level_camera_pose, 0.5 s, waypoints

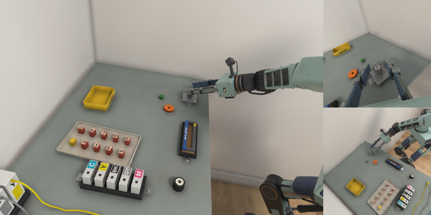R 185 501 760, -71 51 48, 56 0 83, 52. Base. Camera 1364, 6 63 77, 99 -10 0
R546625440429551548556500583052 B500500500

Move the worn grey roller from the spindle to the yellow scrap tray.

R546625440429551548556500583006
